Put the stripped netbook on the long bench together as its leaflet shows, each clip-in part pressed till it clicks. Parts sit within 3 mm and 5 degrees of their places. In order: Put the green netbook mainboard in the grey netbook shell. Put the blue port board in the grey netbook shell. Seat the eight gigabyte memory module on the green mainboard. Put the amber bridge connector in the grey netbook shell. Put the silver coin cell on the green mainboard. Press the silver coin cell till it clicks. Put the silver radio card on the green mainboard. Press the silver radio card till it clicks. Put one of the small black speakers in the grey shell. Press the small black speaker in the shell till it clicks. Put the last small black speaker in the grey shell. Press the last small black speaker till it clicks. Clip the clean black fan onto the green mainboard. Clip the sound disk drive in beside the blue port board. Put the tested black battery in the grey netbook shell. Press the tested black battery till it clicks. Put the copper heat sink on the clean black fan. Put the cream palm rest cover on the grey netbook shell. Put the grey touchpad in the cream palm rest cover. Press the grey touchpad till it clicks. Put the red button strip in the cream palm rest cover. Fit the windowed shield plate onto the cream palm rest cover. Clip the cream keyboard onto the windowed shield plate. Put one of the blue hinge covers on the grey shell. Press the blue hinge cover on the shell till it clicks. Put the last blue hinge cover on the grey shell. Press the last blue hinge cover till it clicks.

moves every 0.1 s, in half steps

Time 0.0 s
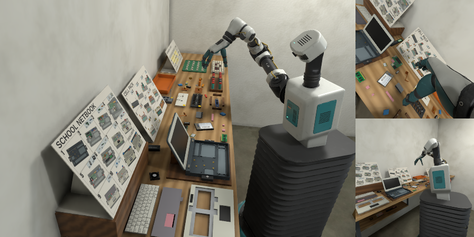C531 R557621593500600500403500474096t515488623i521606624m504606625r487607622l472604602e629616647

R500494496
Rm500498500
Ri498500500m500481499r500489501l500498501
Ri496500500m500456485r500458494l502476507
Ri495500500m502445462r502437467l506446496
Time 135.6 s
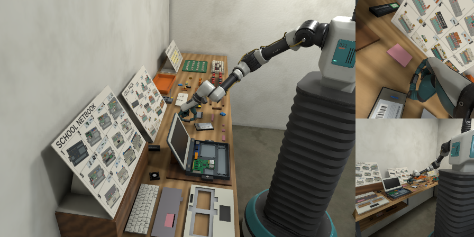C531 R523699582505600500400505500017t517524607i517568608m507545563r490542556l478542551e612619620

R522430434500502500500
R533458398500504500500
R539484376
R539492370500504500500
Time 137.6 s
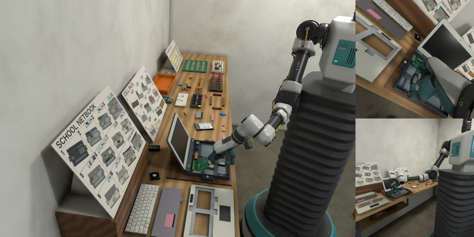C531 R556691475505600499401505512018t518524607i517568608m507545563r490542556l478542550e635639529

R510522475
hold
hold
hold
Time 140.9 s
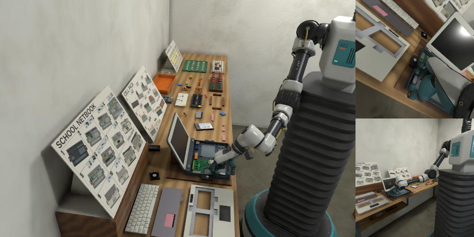C531 R557701471505600496401505511019t517523607i517569608m507545563r490542556l478542550e634638528

Rt500497500
hold
R503496501
R496492501
R488488502502502499500t500499500
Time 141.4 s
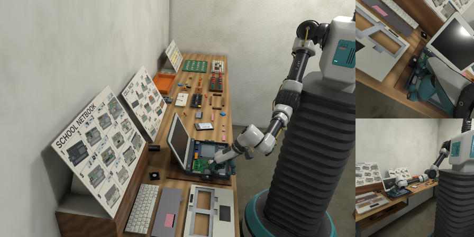C531 R556700471505600496401505511022t517521607i517571608m507545563r490542556l478542550e634638528

R475488503504504500500i500501500m500500501r500500501l500500501
R474492503506504500500t500501500m500499505r500499502l501498503
R482496503t499501500m500498507r500499506l501498505
Rm500498508l501497504
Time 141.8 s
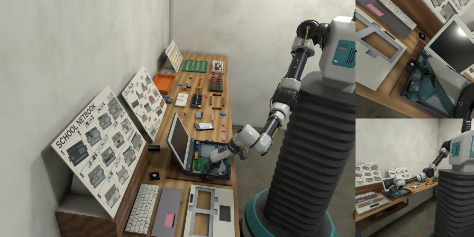C531 R552700471505600499401505513022t517521607i517572608m507544567r490541559l478540553e630634525

Rm500500506l500499505
Rm500501504r500500502
Rr500500502l500501503
Rr500500502l501500502
Rm500500501r500500502
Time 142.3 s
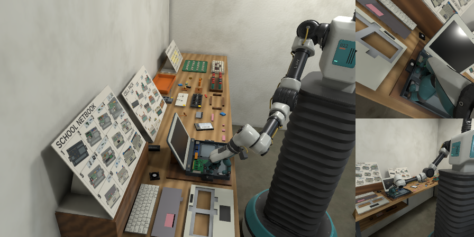C531 R552700471505600499401505513021t517521607i517572608m507544574r490540564l479539559e630634525

R502500499500502500500r500500502
R502504499
R502510499
R502512499
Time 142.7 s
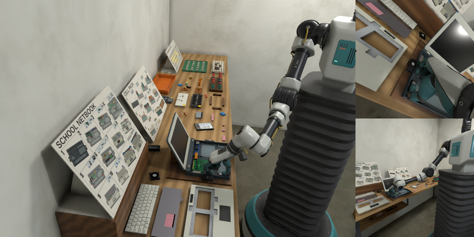C531 R552701471505600499401505514021t516521606i517572608m507544574r490540566l479539560e629633525

R503518501
R501524502
R501526504t502500501
R500528504
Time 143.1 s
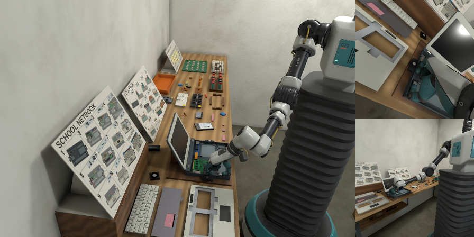C531 R552702470505600498401505514021t514522605i517572608m507544574r490540566l479539560e628632524

Rt504500502
hold
Rt505499503
R500524506i500499499
R500514506
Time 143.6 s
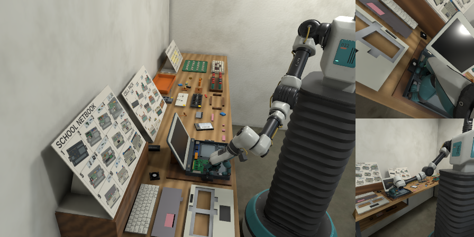C531 R552702470506600498401506514021t514522605i517572608m507544574r490540566l479539560e627631523

R500502506t506500504
R500490506t506500504
R501480504
R504472500
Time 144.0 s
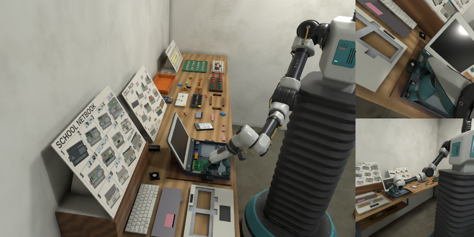C531 R551700471506600499401506514021t520521609i517572607m507544574r490540566l479539560e629634525

R506464498t499500499
R504468500t497500498
R503476501t497500498
R503488501t498500499
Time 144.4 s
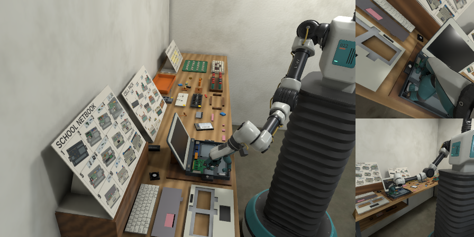C531 R552695471505600499401505514021t518522607i517572607m507544574r490540566l479539560e630634526

hold
hold
R502484510500498500500t499499499i499501500
R499472526500496500500
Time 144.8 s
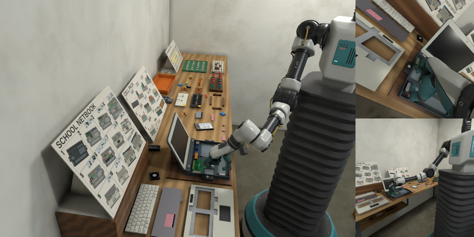C531 R552694472505600499401505513021t517521606i517572607m507544574r490540566l479539560e630635526

R495472562500490500500
R493482595500486500500i500501500
R488492622500482500500
R486494629500482500500
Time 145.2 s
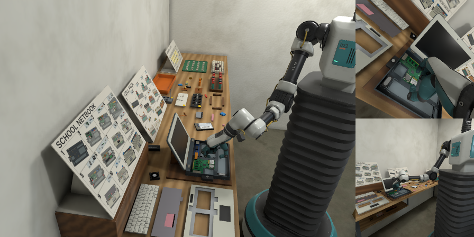C531 R550691490505600499400505504022t516521606i517573607m507544574r490540566l479539560e632643540

R486496635502480499500
R486496635502480499500
R488494633500480500500
R486494633500480500500
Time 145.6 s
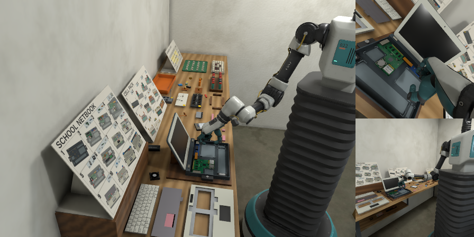C531 R547691515505600500401505491022t516521606i517573607m507544574r490540566l479539560e630649566

R488496633500480500500
R486496629500482500500
R489496613500484500500
R490494589500486500500
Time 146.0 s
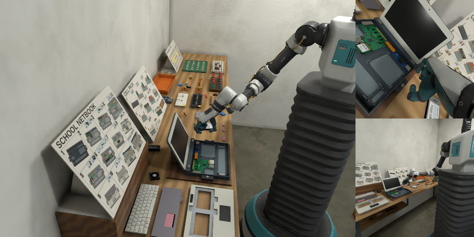C531 R544691539505600501402505480022t516521606i517573607m507544574r490540566l479539560e624642597

R496496553
hold
hold
R501498497
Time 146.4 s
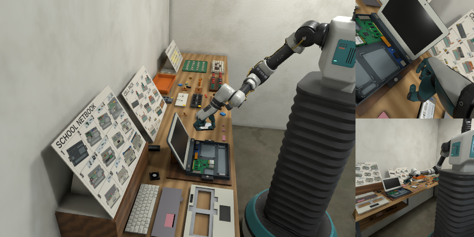C531 R544691543505600501403505477022t516521606i517573607m507544574r490540566l479539560e622636607

hold
B500499497
B501494490
B502488478
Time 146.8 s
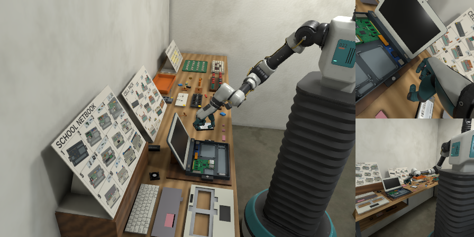C531 R543690547505600501402505479022t516521606i517573607m507544574r490540566l479539560e622636608

B503481466
B503475455
B504469445
B504465437
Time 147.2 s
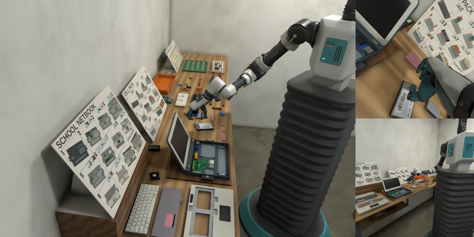C531 R534691574505600500400505493022t516521606i517573607m507544574r490540566l479539560e621636621

B505460429
B505458424
B505456420
B504454416
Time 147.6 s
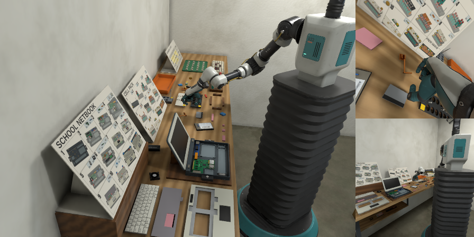C531 R530691618505600499401505515022t516521606i517573607m507544574r490540566l479539560e625636645

R502496499 B504454418
B505455420
B505457422
B504460427
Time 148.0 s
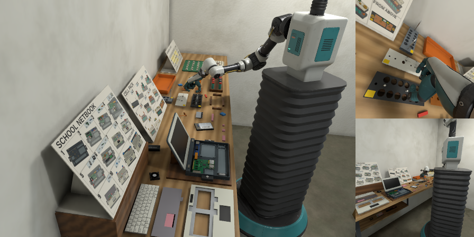C531 R536691664505600498407505537022t516521606i517573607m507544574r490540566l479539560e635636669

B504463434
B504468444
B503474453
B503481465
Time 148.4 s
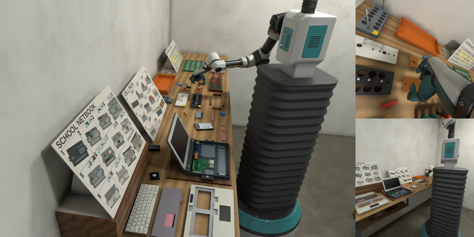C531 R546691695504600497414505551022t516521606i517573607m507544574r490540566l479539560e645636685

B502487476
B501493488
hold
hold
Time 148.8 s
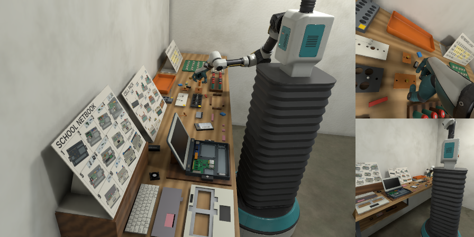C531 R549691700504600497416505553022t516521606i517573607m507544574r490540566l479539560e648636689

hold
hold
hold
R477500517
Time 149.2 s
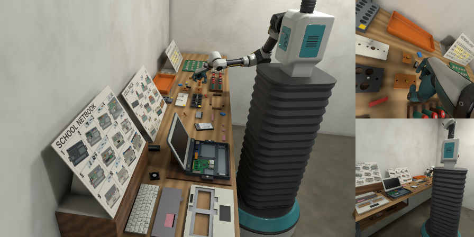C531 R548691700504600497416505553022t516521606i517573607m507544574r490540566l479539560e648636689

R451500535
R425504558
R420510570
R433522561
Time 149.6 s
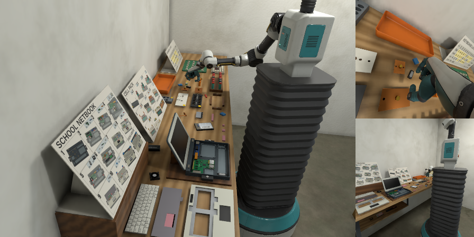C531 R537692710505600497416506553022t516521606i517573607m507544574r490540566l479539560e635637687

R456532542
R481526518
hold
hold
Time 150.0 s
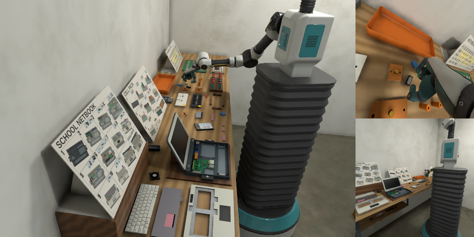C531 R531697716505600497416505553023t516521606i517573607m507544574r490540566l479539560e627637683

R504498499
R502498499
hold
R499506498
